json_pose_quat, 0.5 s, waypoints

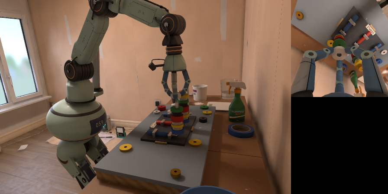R 530 -112 1013, 0 1 -100, -17 98 1, 34, tips 0 -25 146, 21 12 146, -22 12 146. Base. Camera 713 -818 1196, -39 88 -25, 92 38 -8
{"arm": {"position": [0.530, -0.112, 1.013], "rotation": [0.000, -0.087, 0.996, 0.004], "gripper": 0.034, "thumb": [0.000, -0.025, 0.146], "index": [0.021, 0.012, 0.146], "middle": [-0.022, 0.012, 0.146]}, "base": [0.000, 0.000, 0.000]}

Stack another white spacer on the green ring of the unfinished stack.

{"arm": {"position": [0.530, -0.111, 0.973], "gripper": 0.019, "thumb": [0.000, -0.023, 0.145], "index": [0.018, 0.009, 0.145], "middle": [-0.018, 0.010, 0.145]}}
